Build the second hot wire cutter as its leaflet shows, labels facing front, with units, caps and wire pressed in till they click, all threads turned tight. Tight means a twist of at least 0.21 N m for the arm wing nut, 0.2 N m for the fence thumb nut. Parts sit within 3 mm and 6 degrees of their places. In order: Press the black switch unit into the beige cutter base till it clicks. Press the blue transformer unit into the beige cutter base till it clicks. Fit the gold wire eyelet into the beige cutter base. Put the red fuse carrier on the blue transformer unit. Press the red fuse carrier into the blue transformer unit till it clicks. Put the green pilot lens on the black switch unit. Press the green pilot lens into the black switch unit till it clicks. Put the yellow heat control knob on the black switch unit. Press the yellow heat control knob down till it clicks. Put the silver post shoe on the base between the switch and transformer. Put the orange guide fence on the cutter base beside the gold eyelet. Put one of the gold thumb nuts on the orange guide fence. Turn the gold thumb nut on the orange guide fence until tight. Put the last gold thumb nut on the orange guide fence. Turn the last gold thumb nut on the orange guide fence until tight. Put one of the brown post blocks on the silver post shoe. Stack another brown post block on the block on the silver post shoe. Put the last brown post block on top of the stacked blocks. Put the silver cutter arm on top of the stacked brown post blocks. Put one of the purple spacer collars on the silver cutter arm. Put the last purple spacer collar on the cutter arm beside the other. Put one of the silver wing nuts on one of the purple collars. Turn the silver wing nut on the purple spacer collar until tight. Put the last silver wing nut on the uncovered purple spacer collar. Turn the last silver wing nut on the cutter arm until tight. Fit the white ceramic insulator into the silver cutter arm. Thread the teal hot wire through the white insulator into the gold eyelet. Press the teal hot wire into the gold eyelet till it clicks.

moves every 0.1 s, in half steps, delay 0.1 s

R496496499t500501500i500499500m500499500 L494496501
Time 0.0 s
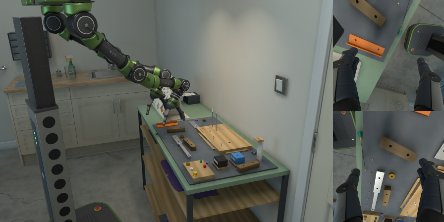C520 R508668675500600500582500557126t500425646i512574647m488574647e455581639 L481657696500600500418500443126t500575645i512426647m488426647e417565699

R508490497502502498500t500509500i500491500m500491500 L494482501
R527482494505504491500t500512500i500488500m500488500 L495460505
R557466488510508484500t500511500i500489500m500489500 L500446530501494496500
R582450480513512478500t500510499i500490499m500490499 L512442569501486492500
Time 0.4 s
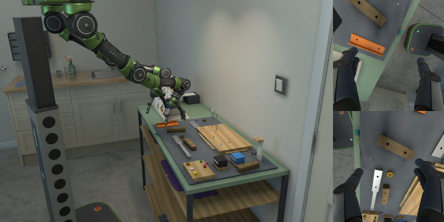C520 R511666675502600502583497556112t500435646i512564647m488564647e456581638 L482653697500600500418500443126t500575645i512426647m488426647e415568699

R601438471515516476500t500511500i500489500m500489500 L521446604502480488500
R606434467516518473500t500511500i500489500m500489500 L525450620502478486500
R606430463516518471500t500512500i500488500m500488500 L522452626504478485500
R601428457514518470500t500511500i500489500m500489500 L516454627504478485500
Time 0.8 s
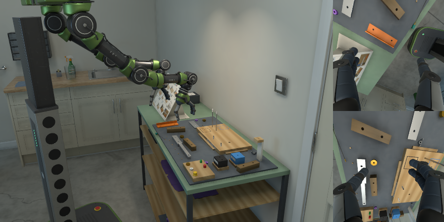C520 R529656670517598510586480547088t500447646i512552647m488552647e459581633 L486644714507600501425506434126t500575645i512426647m488426647e412571706

R596424452512516470500t500503500i500498500m500498500 L510452628504478485500
R591422447512516470500t500515498i500489499m500489499 L506452628504478485500
R587418441512516472500t500502500i500498500m500498500 L502450627506478485500
R582418438512516472500t500515498i500488499m500488499 L496452628506478487500
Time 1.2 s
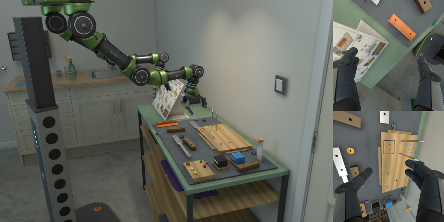C520 R547643662535593515585462536067t500458645i512542647m488542647e461582627 L489636736515599505436514425126t500575645i512426647m488426647e410569716

R579416434510516470500t500497500i500501500m500501500 L490452627506478487500
R575416431508516471500t500497500 L486452627506478487500
R568414428508516471500 L482452626506478487500
R564412426508516471500 L478452626506480487500
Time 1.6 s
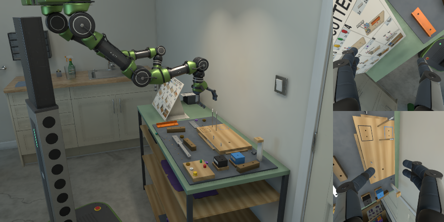C520 R562629650551584516580446525064t500459645i512540646m488540646e464582621 L488628759522597511447521418126t500575645i512426647m488426647e408567726

R553420432507514475500 L471450625508480489500
R540432442505512479500 L465450622508480489500
R525454460502508486500 L459450621508478489500
R511476480 L457452621508480489500
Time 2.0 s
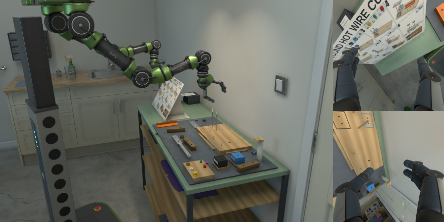C520 R571616639564575515574434517067t500458645i512541646m488541646e466581616 L484620781527595518460528413126t500575645i512426647m488426647e405564736

L452450620508480489500
L448450617509480491500
L443450613509480491500
L439450612509480491500
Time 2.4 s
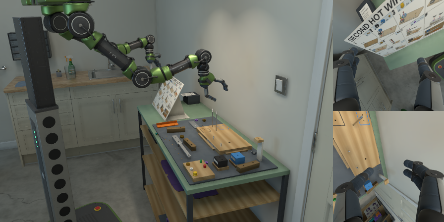C520 R573614637566574514572433516067t500458645i512541646m488541646e466581615 L476611802530592526472534410126t500575645i512426647m488426647e400561745

L435448610511480490500
L432448607511480490500
L428450603511480490500
L423450600509480493500
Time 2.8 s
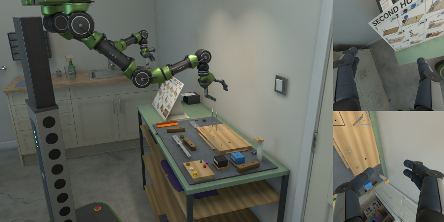C520 R572614637566574514572433516067t500458645i512541646m488541646e466581615 L466603821531588534485540410126t500575645i512426647m488426647e394559753

L419448598509480493500
L419448596511480492500
L417448595511482492500
L412450589511482492500
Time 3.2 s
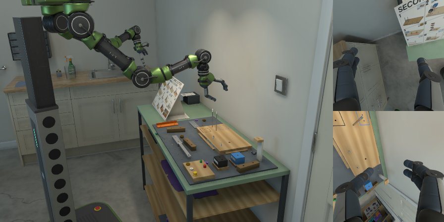C520 R572614637566574514572433516067t500458645i512541646m488541646e466581615 L452594839531585543498546411126t500575645i512426647m488426647e387556760

L407448584511482494500
L404448580511480494500
L402446579511480494500
L400448579511480494500
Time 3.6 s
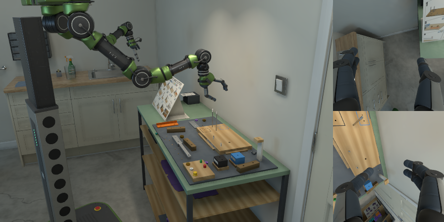C520 R572614638566574514572433516067t500458645i512541646m488541646e466581615 L436585855529581552510551415126t500575645i512426647m488426647e379554766

L397448573511482494500
L395446570512482496500
L392446564512482496500
L392446562512482496500
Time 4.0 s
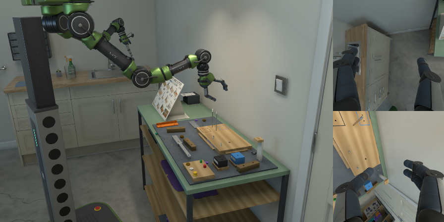C520 R572614638566574514572433516067t500458645i512541646m488541646e466581615 L419576868525576560521556420126t500575645i512426647m488426647e371551772

L402452552512484496500
L419460542510486497500
L447474526506490499500
L473486512
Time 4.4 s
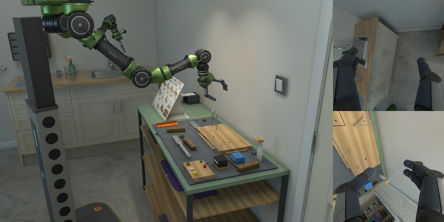C520 R572614638566574514572433516067t500458645i512541646m488541646e466581615 L402569878521572566529560426126t500575645i512426647m488426647e363548776

hold
L498496498
hold
hold
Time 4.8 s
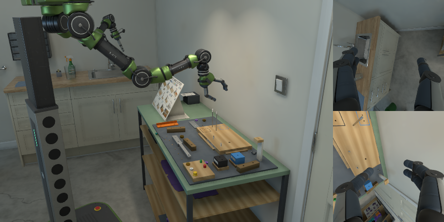C520 R572614638566574514572433516067t500458645i512541646m488541646e466581615 L401568879519572567530561426126t500575645i512426647m488426647e362547776

hold
L497498494
R497496496 L497496492
R497496494
hold
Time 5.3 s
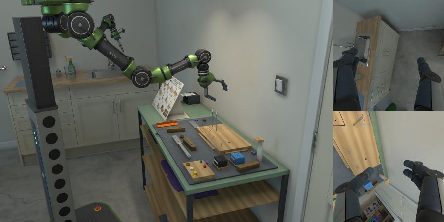C520 R572614638566574514572433516067t500458645i512541646m488541646e466581615 L400568879519571567530561427126t500575645i512426647m488426647e362548776

hold
hold
hold
R498500498 B502496498
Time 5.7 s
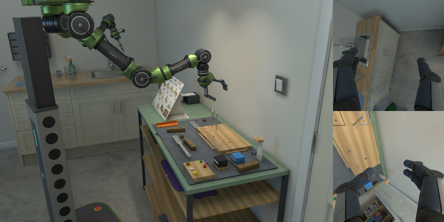C520 R572614637566574514572433516067t500458645i512541646m488541646e466581615 L400567879519571567530561427126t500575645i512426647m488426647e362548776

B506488492
L501496494 B511478486
B516469480
B520460474
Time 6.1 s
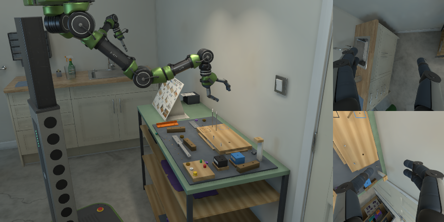C520 R577613629567574511572432514067t500458645i512541646m488541646e470581610 L412568875522572566528560425126t500575645i512426647m488426647e369548773

B524452469
B526446466
R497498496502500500500 B528442464
B529440462
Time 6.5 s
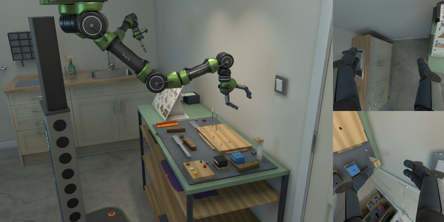C520 R597614595567574505574433507067t500458645i512541646m488541646e486581589 L457567856527572564521561423126t500575645i512426647m488426647e401548761

B529439461
B529440461
B528443463
B526447466
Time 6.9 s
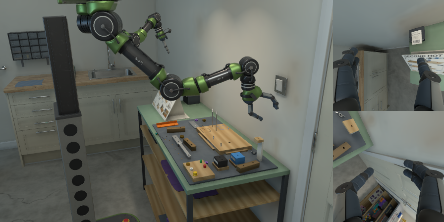C520 R615614553567574498574433498067t500458645i512541646m488541646e504582559 L505567828535572561512561422126t500575645i512426647m488426647e439548740

B522453470
B519461475
B515470480
L489502508500500498500 B511480486
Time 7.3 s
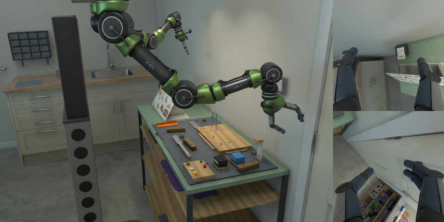C520 R626614519567574493574433492067t500458645i512541646m488541646e516582534 L540567803539571558505561421126t500575645i512426647m488426647e467548720

B505490493
R493494509
hold
hold
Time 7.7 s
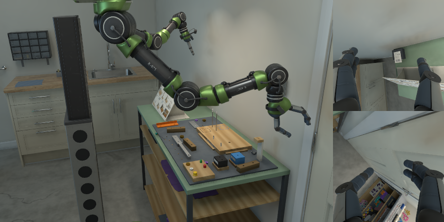C520 R628614513567574491573433490067t500458645i512541646m488541646e519582527 L546567798541571557504561421126t500575645i512426647m488426647e475548715

hold
L503496492
hold
hold
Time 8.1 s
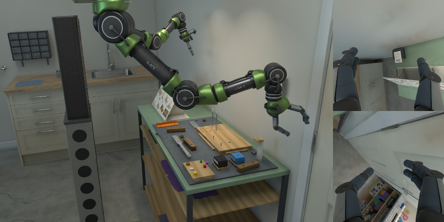C520 R627614514567574491573433491067t500458645i512541646m488541646e519582528 L546567799541571557504561421126t500575645i512426647m488426647e475548715

hold
hold
hold
hold
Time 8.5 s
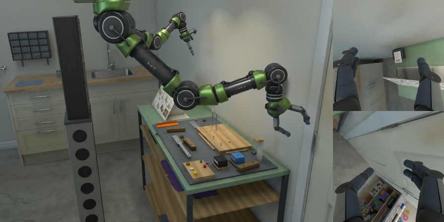C520 R627614513567574491573432491067t500458645i512541646m488541646e519582527 L546567798541571557504561421126t500575645i512426647m488426647e475548715

hold
hold
R497506496 L497502496
R498514498e504512501 L497512496e502510500
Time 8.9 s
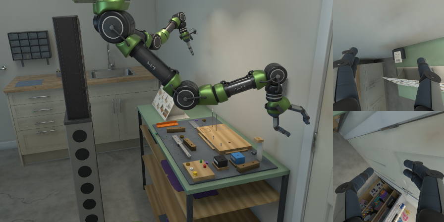C520 R627614514567574491573433491067t500458645i512541646m488541646e519582527 L546567799541571557504561421126t500575645i512426647m488426647e475548715

R496526499e504526501 L495526497e502524500
R498538498e506538501 L498538498e504538499
R498546498e504546501 L498548498e504544499
R500558498e502550502 L498558498e502550500
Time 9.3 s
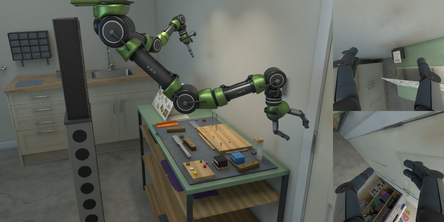C520 R627619514567574491573433491067t500458645i512541646m488541646e519586527 L546573798541571557504561421126t500575645i512426647m488426647e475552715

R498562498e502550502 L497560496e502554498
R498558498e502548502 L497556496e502550500
R496552499e502548502 L497550496e502546500
R498550498e504546501 L498548498e504546499
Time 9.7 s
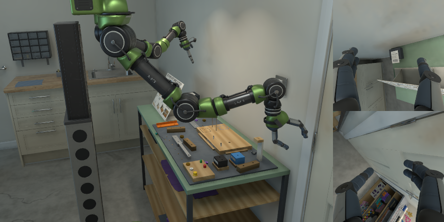C520 R627629514567574491573432491067t500458645i512541646m488541646e519595528 L546583798541571557504561421126t500575645i512426647m488426647e475562714

R498548498e504548501 L498546498e504546501
R498554498e504550499 L498550498e504548499
R498552498e504550499 L497548496e504548499
R498552498e504550499 L497552496e502548500
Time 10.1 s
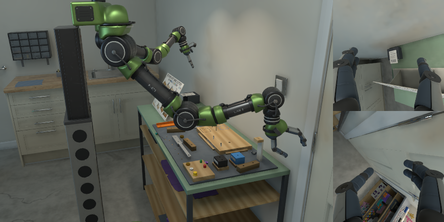C520 R627639514567574491573432491067t500458645i512541646m488541646e519604528 L546592799541571557504561421126t500575645i512426647m488426647e475571714

R498548498e504548499 L497548496e504548499
R498550498e504548499 L498550498e502548500
R498550498e504548499 L498548498e502548500
R498552498e504548499 L498550498e502548500
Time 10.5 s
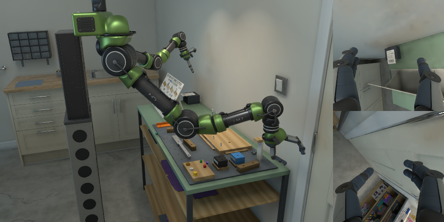C520 R627648514567574491573432491067t500458645i512541646m488541646e519613528 L546601798541571557504561421126t500575645i512426647m488426647e475580714

R498552498e504548499 L497550496e502548500
R498550498e504548499 L497548496e502546500
R498548498e504548499 L497546496e504546499
R498550498e504548499 L498548498e502546500
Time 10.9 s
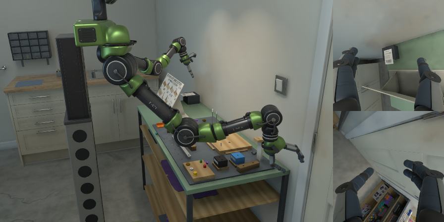C520 R627657514567574491573433491067t500458645i512541646m488541646e519622528 L546611798541571557504561421126t500575645i512426647m488426647e475589714

R498548498e504548499 L498548498e502546502
R498550498e504548499 L498548498e502546500
R498548498e504548499 L498546498e502546500
R498542498e506546499 L497542496e504544501
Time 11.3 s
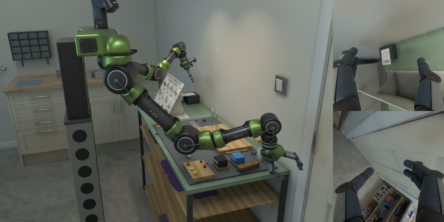C520 R627666514567574491573433491067t500458645i512541646m488541646e519631528 L546619798541571557504561421126t500575645i512426647m488426647e475598714

R498534498e506542499 L497532496e504538501
R498520498e506528501 L497520496e504524501
hold
R500502498
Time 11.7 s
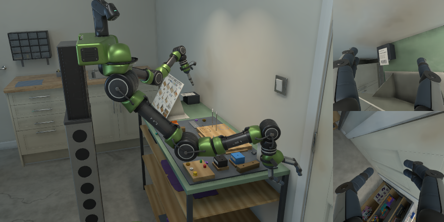C520 R627671514567574491573433491067t500458645i512541646m488541646e519639527 L546625798541571557504561421126t500575645i512426647m488426647e475606715

hold
hold
L498500498
hold
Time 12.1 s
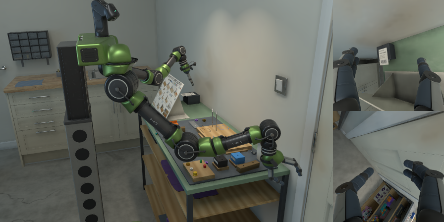C520 R627671514567574491573433491067t500458645i512541646m488541646e519639527 L546625798541571557504561421126t500575645i512426647m488426647e475606715

R497500505498496500500
R491500521494488499500
R486502546488474498500
R477504576481458495500
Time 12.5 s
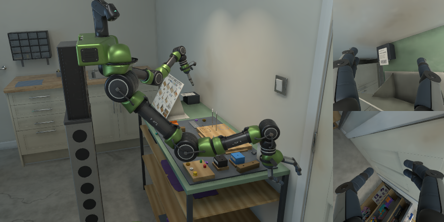C520 R627671516567573492573432495067t500458645i512541646m488541646e519640528 L546625798541571557504561421126t500575645i512426647m488426647e475606715

R470504599475444493500
R459504609471438494500
R453504610467436497500
R444504605467438497500
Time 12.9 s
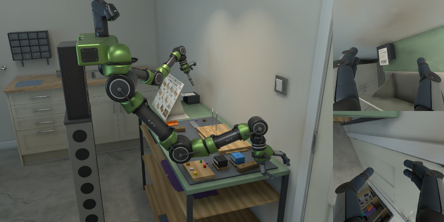C520 R622672533570571504567432529067t500458645i512541646m488541646e513646535 L546625798541571557504561421126t500575645i512426647m488426647e475606715

R437504600465438499500
R429504595465438499500
R422502590465438499500
R415500583464438501500
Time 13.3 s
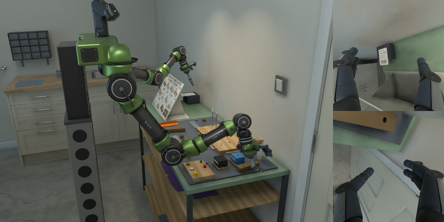C520 R611673551567572515548441565067t500458645i512541646m488541646e503652542 L546625799541571557504561421126t500575645i512426647m488426647e475606715

R410498576462440501500
R404498566460440504500
R401496557460442504500
R396494547460442504500
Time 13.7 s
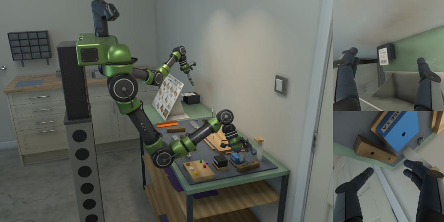C520 R595673564559578521520460589067t500458645i512541646m488541646e491658546 L546625799541571557504561421126t500575645i512426647m488426647e475606715

R393490540458444504500
R387488528456446506500
R392484520456448506500
R407486511462458505500
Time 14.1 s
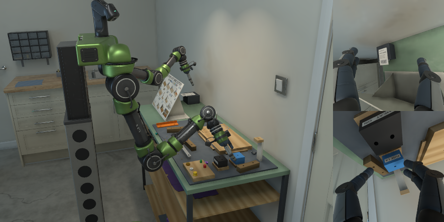C520 R576671571550584519489485598067t500458645i512541646m488541646e478662547 L546625799541571557504561421126t500575645i512426647m488426647e475606715

R430488506472468504500
R460494500484482502500
hold
hold
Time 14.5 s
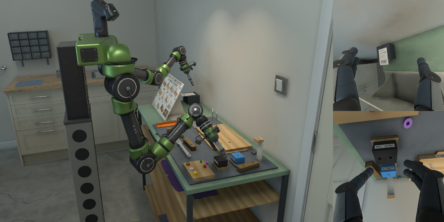C520 R564669572545588514471500596067t500458645i512541646m488541646e469664545 L545625799541571557504561421126t500575645i512426647m488426647e475606715

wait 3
R500500498
hold
hold
R500498498
hold
hold
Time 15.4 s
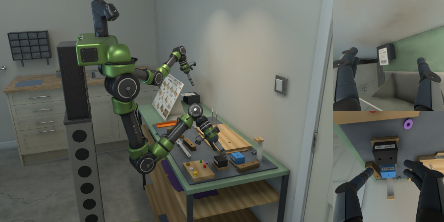C520 R564670573545588514471500596067t500458645i512541646m488541646e469665545 L546625799541571557504561421126t500575645i512426647m488426647e475606715

R497518494500502500500
R497536492
R497546492
R499544494500502500500
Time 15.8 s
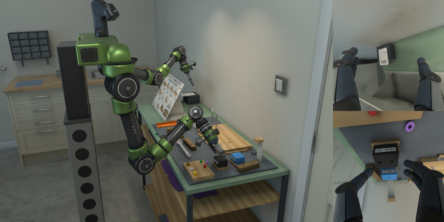C520 R564673572545588513472500596067t500458645i512541646m488541646e468665544 L546625799541571557504561421126t500575645i512426647m488426647e475606715

R497538494
R497532496
R497522496
hold
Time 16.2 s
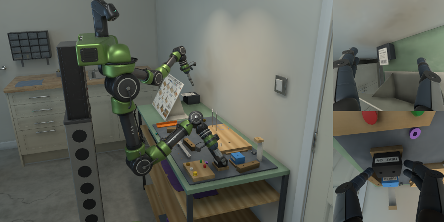C520 R564680572545588513473500596067t500458645i512541646m488541646e465665542 L546625798541571557504561421126t500575645i512426647m488426647e475606715

hold
hold
Rt500504500i500496500m500496500
Rt500505500i500495500m500495500
Rt500505500i500495500m500495500
